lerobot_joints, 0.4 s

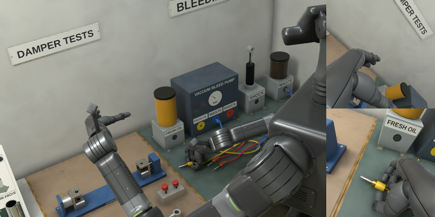R joints 32 31 -62 88 3 -58 100, 515 -149 -3, 20 30 -93, 87 -50 3, 11, tips 17 28 106, 17 66 108, 6 43 74, -10 40 66, -22 39 60. L joints 38 25 -9 94 68 -61 65, 588 142 387, 14 -97 -17, -96 -18 21, 96, tips 15 12 123, 21 -106 124, 4 -106 125, -13 -107 122, -28 -104 102. Torso joints 397. Base. Camera -274 889 1124, 55 -63 -54, -79 -61 -8
{"right_j1.pos": 31.9, "right_j2.pos": 31.4, "right_j3.pos": -62.0, "right_j4.pos": 87.8, "right_j5.pos": 2.9, "right_j6.pos": -58.0, "right_j7.pos": 99.9, "right_grip.pos": 12, "right_thumb_x.pos": 17.3, "right_thumb_y.pos": 28.4, "right_thumb_z.pos": 106.2, "right_index_x.pos": 17.4, "right_index_y.pos": 65.8, "right_index_z.pos": 107.7, "right_middle_x.pos": 6.3, "right_middle_y.pos": 43.4, "right_middle_z.pos": 74.2, "right_ring_x.pos": -9.8, "right_ring_y.pos": 40.3, "right_ring_z.pos": 66.3, "right_little_x.pos": -21.5, "right_little_y.pos": 39.0, "right_little_z.pos": 59.8, "left_j1.pos": 38.3, "left_j2.pos": 24.9, "left_j3.pos": -8.8, "left_j4.pos": 94.5, "left_j5.pos": 67.7, "left_j6.pos": -61.0, "left_j7.pos": 65.5, "left_grip.pos": 100, "left_thumb_x.pos": 15.0, "left_thumb_y.pos": 12.0, "left_thumb_z.pos": 123.1, "left_index_x.pos": 21.1, "left_index_y.pos": -105.6, "left_index_z.pos": 124.2, "left_middle_x.pos": 4.0, "left_middle_y.pos": -106.2, "left_middle_z.pos": 125.3, "left_ring_x.pos": -12.6, "left_ring_y.pos": -106.9, "left_ring_z.pos": 121.5, "left_little_x.pos": -28.1, "left_little_y.pos": -104.4, "left_little_z.pos": 102.2, "t1.pos": 396.6, "forward.pos": 0.0, "left.pos": 0.0, "turn_left.pos": 0.0}

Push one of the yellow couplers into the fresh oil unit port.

{"right_j1.pos": 31.9, "right_j2.pos": 31.3, "right_j3.pos": -62.0, "right_j4.pos": 87.5, "right_j5.pos": 2.7, "right_j6.pos": -57.9, "right_j7.pos": 100.0, "right_grip.pos": 12, "right_thumb_x.pos": 17.6, "right_thumb_y.pos": 28.5, "right_thumb_z.pos": 106.9, "right_index_x.pos": 17.1, "right_index_y.pos": 65.9, "right_index_z.pos": 107.8, "right_middle_x.pos": 6.3, "right_middle_y.pos": 43.4, "right_middle_z.pos": 74.4, "right_ring_x.pos": -9.4, "right_ring_y.pos": 40.3, "right_ring_z.pos": 65.9, "right_little_x.pos": -21.0, "right_little_y.pos": 38.3, "right_little_z.pos": 59.4, "left_j1.pos": 38.4, "left_j2.pos": 24.9, "left_j3.pos": -8.8, "left_j4.pos": 94.4, "left_j5.pos": 67.7, "left_j6.pos": -61.0, "left_j7.pos": 65.5, "left_grip.pos": 100, "left_thumb_x.pos": 15.0, "left_thumb_y.pos": 11.9, "left_thumb_z.pos": 123.1, "left_index_x.pos": 21.1, "left_index_y.pos": -105.6, "left_index_z.pos": 124.2, "left_middle_x.pos": 4.0, "left_middle_y.pos": -106.2, "left_middle_z.pos": 125.3, "left_ring_x.pos": -12.6, "left_ring_y.pos": -106.9, "left_ring_z.pos": 121.5, "left_little_x.pos": -28.2, "left_little_y.pos": -104.4, "left_little_z.pos": 102.2, "t1.pos": 396.5, "forward.pos": 0.1, "left.pos": 0.1, "turn_left.pos": 0.0}
